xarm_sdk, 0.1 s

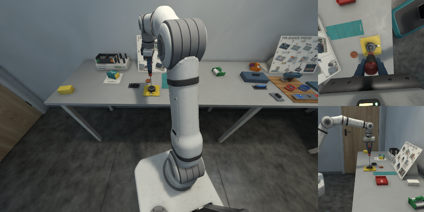R 619 -6 209, 2 0 -100, -92 39 -2, 31. Base. Camera -3 127 567, 62 -19 -76, -30 -95 0
arm.set_servo_cartesian([619.2, -6.2, 209.4, -178.8, 0.5, -113.1])
arm.set_gripper_position(241)
base.move(0.0, 0.0, 0.0)

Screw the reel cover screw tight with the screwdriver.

arm.set_servo_cartesian([618.2, -6.9, 209.2, -178.9, 0.0, -83.1])
arm.set_gripper_position(1)
base.move(0.2, 0.0, 0.0)
